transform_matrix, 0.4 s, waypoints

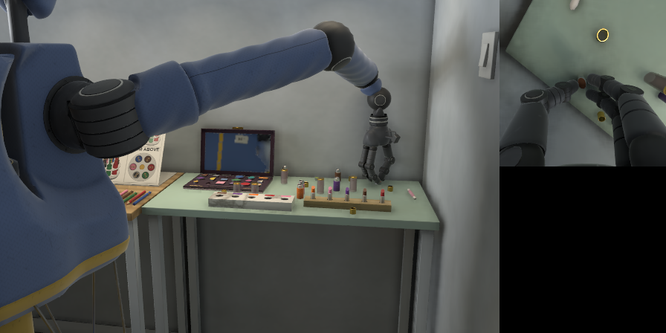R 1007 -498 30, 4 -2 -100, -88 48 -5, 13, tips 0 -19 177, 15 16 178, -15 17 178. Base. Camera -599 -966 459, 83 51 -24, 52 -86 -1
matrix: -0.480 -0.876 0.044 1.007 -0.877 0.480 -0.016 -0.498 -0.007 -0.047 -0.999 0.030; gripper: 0.013; thumb: 0.000 -0.019 0.177; index: 0.015 0.016 0.178; middle: -0.015 0.017 0.178
base: 0.000 0.000 0.000

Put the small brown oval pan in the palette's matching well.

matrix: -0.481 -0.876 0.045 1.006 -0.877 0.480 -0.016 -0.498 -0.008 -0.047 -0.999 0.029; gripper: 0.003; thumb: 0.000 -0.014 0.177; index: 0.015 0.012 0.178; middle: -0.015 0.013 0.178
